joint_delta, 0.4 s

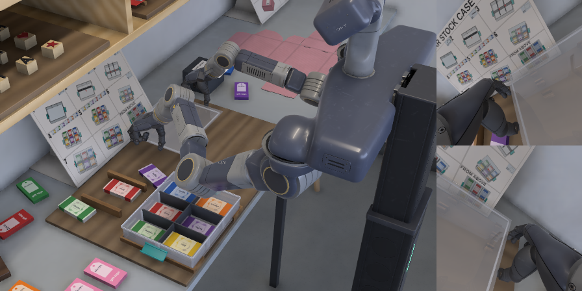R joints 42 53 -55 66 33 -63 15, 652 -330 60, 2 -1 -100, 99 -11 2, 66, tips 15 6 124, 24 87 125, 7 87 125, -10 40 66, -21 39 59. L joints -12 60 -50 46 10 -71 57, 653 -54 60, 2 1 -100, -99 -12 -2, 63, tips 11 -9 124, 22 -86 125, 6 -87 125, -9 -41 65, -21 -39 59. Torso joints 591. Base. Camera -250 1098 1188, 39 -68 -62, -87 -50 0

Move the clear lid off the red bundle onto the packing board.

R506495503478509524476501t504499500i501500500m500500500r500500499l500500500 L468508502455497527517502t504501500i501500500m500501500r500500499l500500500 B500500500
